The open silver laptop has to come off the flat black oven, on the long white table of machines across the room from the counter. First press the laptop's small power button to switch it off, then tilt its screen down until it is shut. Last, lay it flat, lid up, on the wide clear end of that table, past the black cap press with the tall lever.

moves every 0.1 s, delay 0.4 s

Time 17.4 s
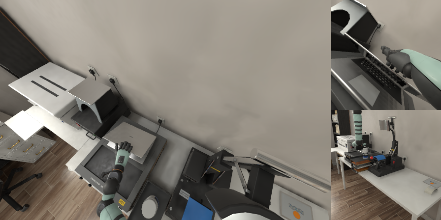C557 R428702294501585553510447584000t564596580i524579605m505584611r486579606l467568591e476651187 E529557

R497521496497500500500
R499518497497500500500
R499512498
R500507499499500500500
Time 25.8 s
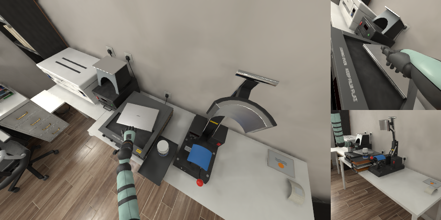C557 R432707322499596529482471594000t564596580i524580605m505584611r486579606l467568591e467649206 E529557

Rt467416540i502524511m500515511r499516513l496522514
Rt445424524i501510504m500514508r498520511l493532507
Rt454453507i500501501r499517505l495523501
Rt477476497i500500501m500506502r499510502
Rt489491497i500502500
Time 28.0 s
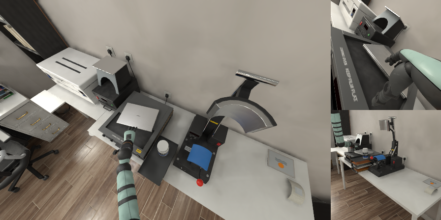C557 R432707322499596529482471594096t516488623i526606624m505606625r484607622l460602603e467649206 E529557

R501490510498515512500t500506500i499492500m500491500r501491500l501494503
R501488512497518515500t500506500i499493499m500490500r501490500l502493503
R501486514496521518500i499492499m500495500r501490500
R501485514497523520500t500505500i500496500m500495500r500496500l501497501
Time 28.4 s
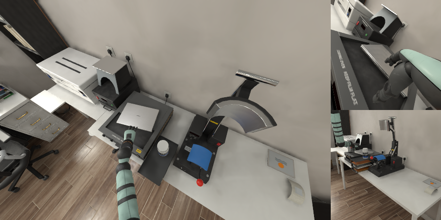C557 R432706323495596528489471595094t515494624i526602626m505603625r484604622l461600604e467649207 E529557

R501484514497524520500t500502500i500501500m500499500r500497500l501497501
R502484513497524520500t500512500i500496500m500496500l501497501
R501483513498524520500t500501500i500499500m500499500r500499500
R501484512499524521500t500505500i500497500m500498500r500499500
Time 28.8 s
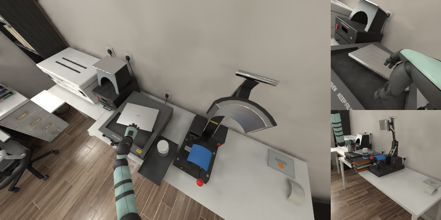C557 R432701328481594527521477595076t515501624i525591625m505592625r485591622l462592608e464648211 E529557

R501483512499524521500t500497500i500501500
R502483510499525521500t500498500i500499500
R501483509499525521500
R501485509499524521500
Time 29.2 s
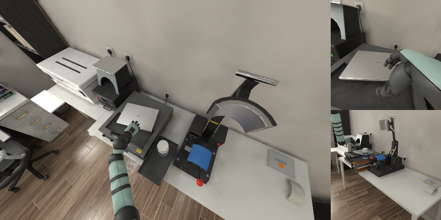C557 R432693334463587534559493580064t515509625i524588625m505589625r485589622l463589609e461646217 E529557

R500485508500524520500
R501485506500524520500
R500485505500524520500i500501500
R501485505500524520500
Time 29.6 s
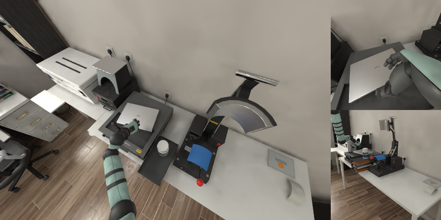C557 R432685339453573549583518553067t515506625i524587625m505588625r486588622l463588609e457643222 E529557

R499486504500523520500
R500487503500523519500
R500488501500524519500
R499488500500524520500
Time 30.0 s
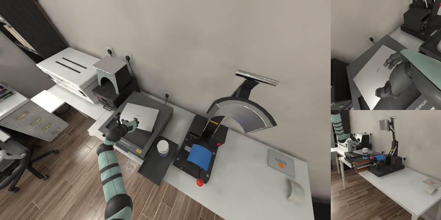C557 R432678343454558567587545521067t515506625i524587626m505588625r486588622l463588609e453640227 E529557

R498488499500523520500
R497488499500524519500
R496489497499524519500
R495490496499524520500
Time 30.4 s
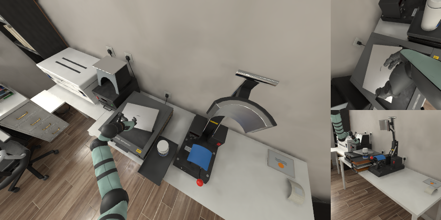C557 R433671345465545582571570492067t515506625i524588626m505588625r486588622l463588609e449637232 E529557

R495491496499523519500
R495492496499520516500
R495492497500517513500
R496495497500513511500
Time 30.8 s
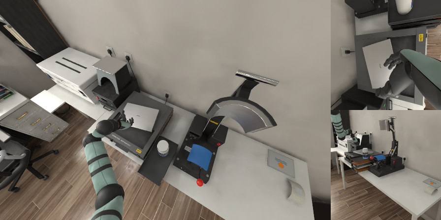C557 R432666344485537592540587471067t515506625i524588626m505588625r486588622l463588609e446633236 E529557

R497496498499509507500
R499498499499506504500
R499499500
R501501499500500501500
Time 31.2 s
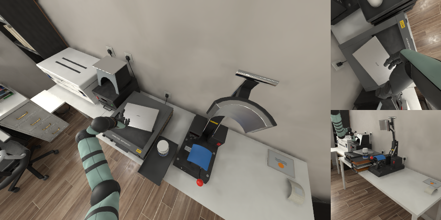C557 R431662342505537593507593463067t515506625i524588626m505588625r486588622l463588609e442630239 E529557

hold
hold
hold
R500503500
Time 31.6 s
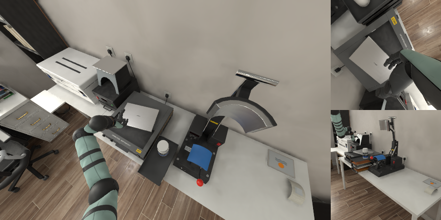C557 R430661342511538592496593462067t515506625i524588626m505588625r486588622l463588609e441629240 E529557

R500508500e499507501
R500514500e499514501
R500518500e499519501
R500522500e500521499
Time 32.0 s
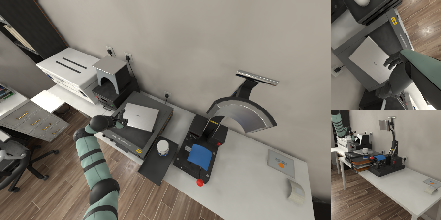C557 R430661342511538592495593463067t515506625i524588626m505588625r486588622l463588609e442629240 E529557

R500526500e502523498
R500525500e501522498
R500522500e500521499
R500520500e500520500
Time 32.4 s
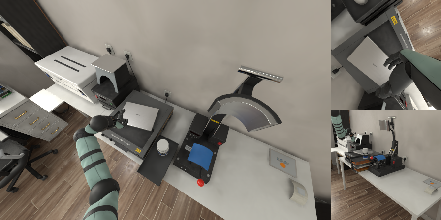C557 R430661342511538592495593463067t515506625i524588626m505588625r486588622l463588609e442629240 E529557

R500519500e499519501
R500519500e499520501
R500520500e499521501
R500523500e500522500
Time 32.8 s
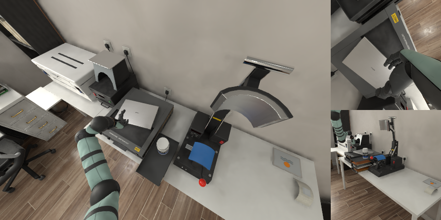C557 R430663342511538592496593463067t515506625i524588626m505588625r486588622l463588609e442630239 E529557

R500523501e500521500
R500521500e500520500
R500519500e499519500
R500520500e500520500
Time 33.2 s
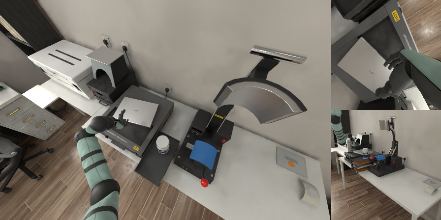C557 R430663342511538592495593462067t515506625i524588626m505588625r486588622l463588609e442630239 E529557

R500521500e500520500
R500519500e499519501
R500519500e499520501
R500518500e499520501
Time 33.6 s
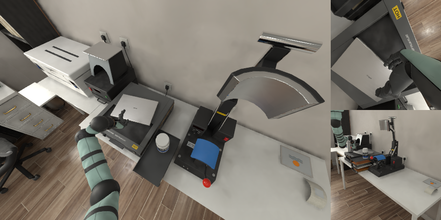C557 R430663342511538592496593463067t515506625i524588626m505588625r486588622l463588609e442630239 E529557

R500515499e497517503
R500509500e498511503
hold
hold
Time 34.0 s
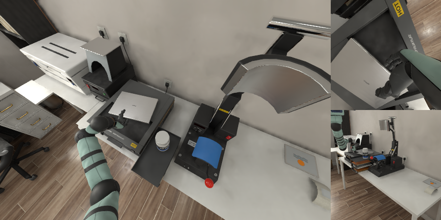C557 R430663342511538592496593463067t515506625i524588626m505588625r486588622l463588609e442630239 E529557

hold
hold
hold
R500504504497500500500
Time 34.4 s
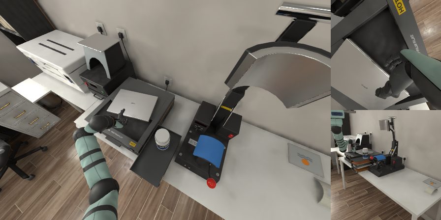C557 R430661342510538592496593463067t515506625i524588626m505588625r486588622l463588609e441629240 E529557

R501508507494500500500
R502511512492500501500
R503514513490500501500
R504513514490500501500
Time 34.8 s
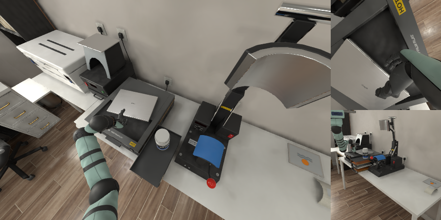C557 R430661342511538592495592462067t515506625i524588626m505588625r486588622l463588609e442629240 E529557

R504510514493500500500
R504506514496500499500
R503502514500500499500
R502500511504499498500
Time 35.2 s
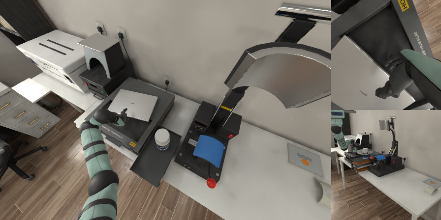C557 R431667347511550586495587450067t515506625i524588626m505588625r486588622l463588609e441624246 E529557

R501500506507499496500i500498500
R499498501512499495500i500497500
R499497498516499494500i500496500
R499497496518498494500i499494501
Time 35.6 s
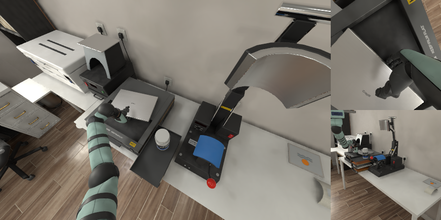C557 R433669353512553584496585447068t515506625i524590625m505588625r486588622l463588609e442619252 E529557

R499496497518498494500i499493501
R500495499518498494500i499492501
R500495503516498494500i499492501
R501496507511499496500i499491501
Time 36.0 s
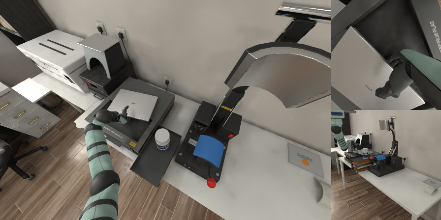C557 R432668353514536592503593464069t515506625i525592625m505587625r486588622l463588609e442624246 E529557

R502497512506499498500i499490500m500499500
R504498515504499499500i499490500
R504498515i499490500
R504498513
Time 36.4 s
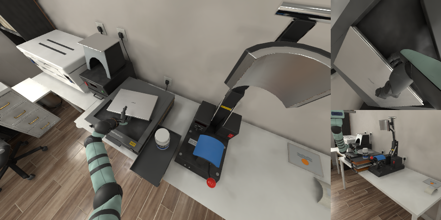C557 R432666352513513598512598486069t515506625i525592625m505589625r486588622l463588609e444633236 E529557

R503498511502500500500i499490501
R503498508503500503500
R503498505503500506500i499490501
R503498503i499490500
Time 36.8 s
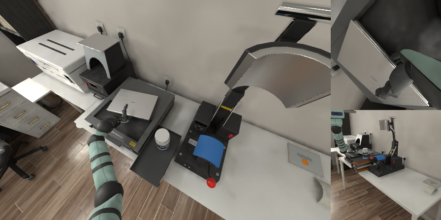C557 R433666357513509599513599489068t515506625i524589625m505588626r486588622l463588609e445632237 E529557

Rl500498501
hold
Rt500501500i500496500r500499500
R500498503501500501500t500504500i500499500r500495500l500499500
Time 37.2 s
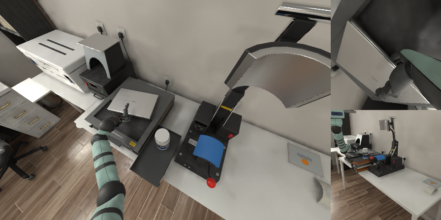C557 R435666358513508599507599492067t515506625i524588626m505588626r486588622l463589609e447633237 E529557

Ri500501500
R500498503501500500500t500504500r500495500l500501500
Rt500504500r500500499
Rt500504500r500500499
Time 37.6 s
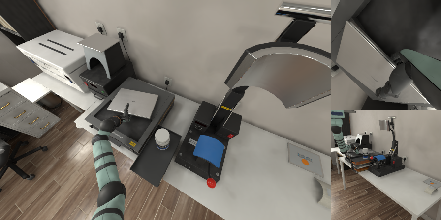C557 R435666358512507599507599492066t515506625i524588625m505587626r486588622l463589609e448633237 E529557

Rt500504500l500499500
Rt500503500r500499500l500499500
Rt500503500
Rt500503500
Rt500503500
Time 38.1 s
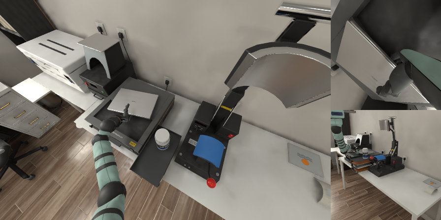C557 R435666359512507599507599492061t515513625i524589625m505588625r486586621l463591608e448633237 E529557

Rt500503500
Rt500503500
hold
Rt500503500
hold
Rt500502500
Rt500503500
hold
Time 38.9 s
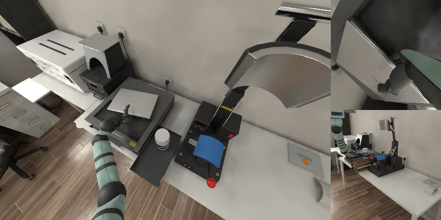C557 R435666358512507599507599492054t515520625i524589625m505587625r486586621l463590609e448633237 E529557

hold
Rt500503500
hold
Rt500503500
Rt500503500
Rt500503500
Rt500503500
Rt500503500
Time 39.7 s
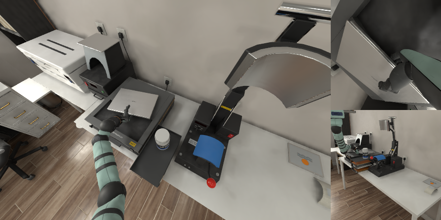C557 R435666358512507599507599492048t515525625i524589625m505587625r486586621l463590609e448633237 E529557

Rt500503500
hold
Rt500502500
hold
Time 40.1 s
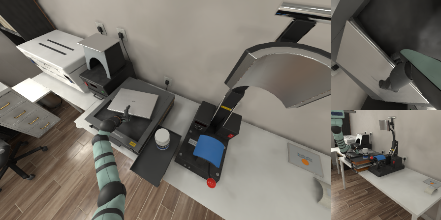C557 R435666358512507599507599492045t515528625i524589625m505587625r486586621l463590609e448633237 E529557

Rt499502500
hold
Rt500503500
Rt500503500
Rt500503500
Rt500503500
Rt500503500
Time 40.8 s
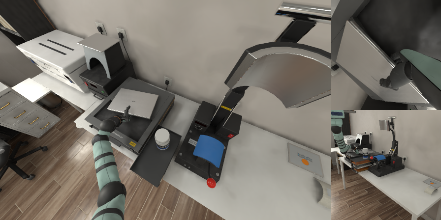C557 R435666358512507599507599492040t515533625i524589625m505587625r486586621l463590609e448633237 E529557

Rt500503500
Rt500504500
hold
Rt500504500
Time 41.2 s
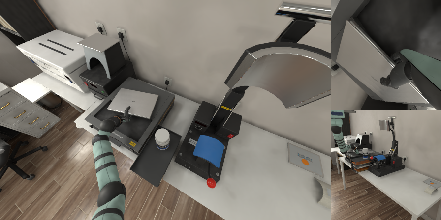C557 R435666358512507599507599492037t515537625i524589625m505587625r486586621l463590609e448633237 E529557

Rt501510496i500495500m500497499r500498500l500499500
Rt503523489i499487500m500493499r500497500l500498501
Rt505533480i498479498m500489498r500495500
Rt504527482i498478498m500489498r500494500l500498501
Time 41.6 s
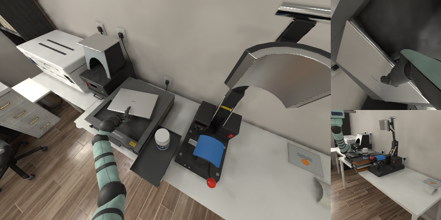C557 R435666358512507599507599492033t515541625i524589625m505587625r486586621l463590609e448633237 E529557

Rt504523485i498477497m500488498r500494500l500497501
Rr500493500l500497501
Ri498477497m500488498l500497501
Rl500497501
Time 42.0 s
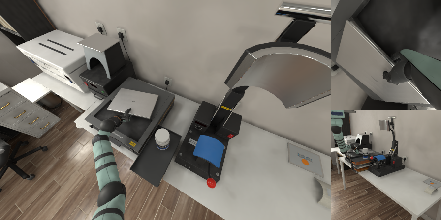C557 R435666359512507599507599492016t516555619i524586625m505585625r486584621l463590609e448633237 E529557

Rt505524485l500497501
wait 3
R501495503500500501500
R501492504499500501500
R501486505498500501500
R501481506497500502500
R502476508496500503500
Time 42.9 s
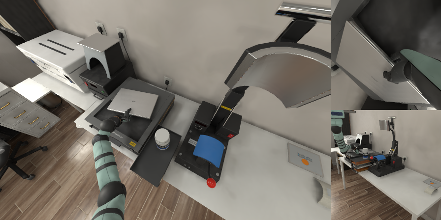C557 R435666359512507599507599492015t516555620i524586625m505585625r486584622l463589609e448633237 E529557

R502473509496499502500
R502471510494499502500t505524483l499500500
R502471510493500502500
R502470512492500502500
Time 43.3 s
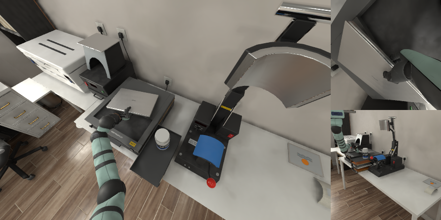C557 R435661360511512599505599487015t516555620i524586625m505585625r486583622l464587610e447632239 E529557

R501471511491500501500
R501473510491501501500
R500477509492501501500
R501483506494500500500
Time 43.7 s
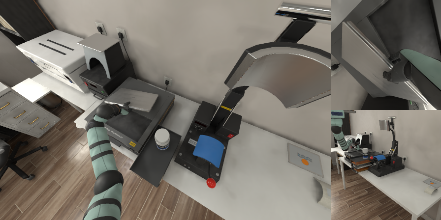C557 R436650363510523597502597477016t516554620i524586625m505585625r486583622l464587610e445625247 E529557

R500488504497500500500t506526482l500499500
hold
R500496501
R500497501l500499500
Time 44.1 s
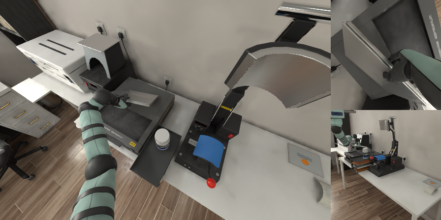C557 R437641367510537593500593463017t516554621i524587625m505585625r486582622l464587610e442611259 E529557

hold
hold
hold
R500497502
R500497503502500499500
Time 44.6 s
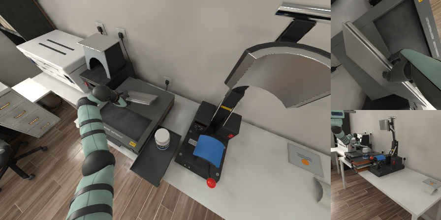C557 R437639367510539592499592461017t517554621i524587625m505585625r486582622l464585610e441607262 E529557

R499497503
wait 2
R500497502
R500495502
R500491501e500494500
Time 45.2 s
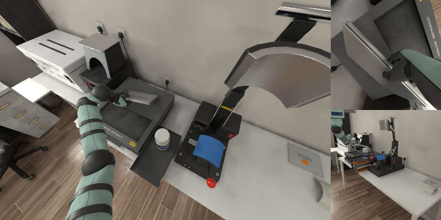C557 R437639368510538592500592461017t517553621i524587625m505585625r486582622l464585610e441606262 E529557

R500486501t504527481l500499500e500488500
R499481501e500484499
R499477501e500480500
R499472501e499477500
R500468501e498475501
R500469502i498473498r500495499l500499500e498476501
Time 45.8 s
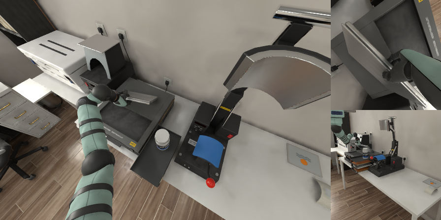C557 R437639368510538592500592461018t517553621i524588625m505585625r486582622l464585610e441606262 E529557

R499473502e499479500
R499476501e500481499
R499476501503500500500e500481498
R499475501e500481498
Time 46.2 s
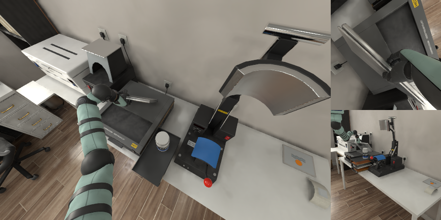C557 R437638368510539591500592461021t516553621i524589625m505587625r486584622l464584610e440605262 E529557

R500475501e500481498
R500475501e500480499
R500473501e499479500
R500475501e500480499
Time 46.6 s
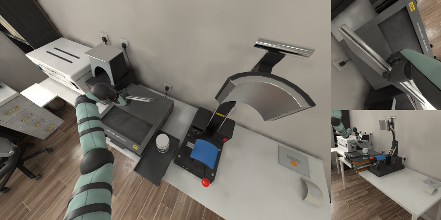C557 R437638368510539591500592461021t516553621i524589625m505588625r486584621l464583610e440604263 E529557

R499475501e500480499
R500476501e500480499
R499475501e500480499
R500475501e500480499
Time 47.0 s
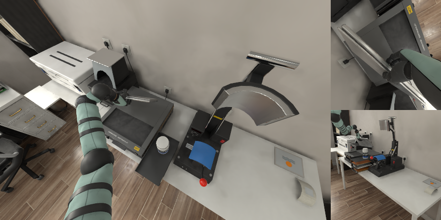C557 R437638368510539591500592461021t516553621i524589625m505588625r486584621l464583610e440605263 E529557

R499474501e500479499
R500474501e500479499
R499476501e500481499
R500481501e501484497
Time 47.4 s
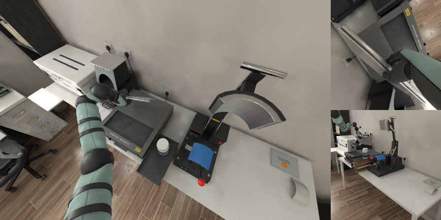C557 R437638368510539591500592461021t516553621i524589625m505588625r486584621l464583610e440605262 E529557

R500486501e501489497
R500491501t506529480r500495500
hold
hold
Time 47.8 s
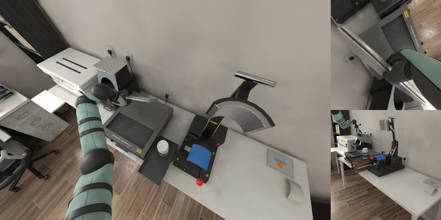C557 R437638368510539592500592461021t516553621i524589625m505588625r486584621l464583610e440605262 E529557

R499495501503500500500
hold
hold
B496500500
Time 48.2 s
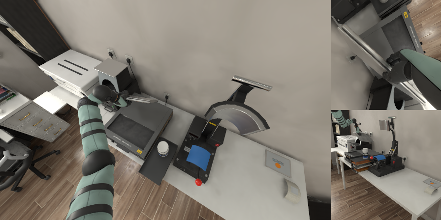C557 R437640368510539592500592461021t516553621i524589625m505588625r486584621l464583610e441606262 E529557

B486498500
B472496500
B459494500
B449493500
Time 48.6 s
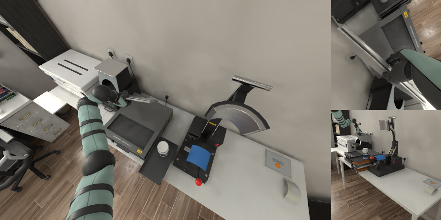C557 R437640368510538592500592461021t516553621i524590625m505588625r486585621l464583610e441607261 E529557

B442492500
B440492500
B442492500
B448493499
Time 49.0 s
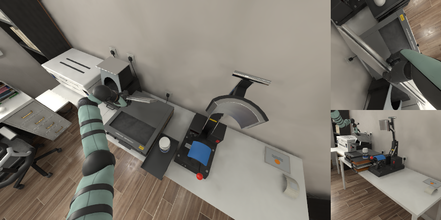C557 R437640368510538592500592462021t516553621i524590625m505588625r486585621l464583610e441607261 E529557

B457494499
B468496500
B482498500
R500495503 B494499500
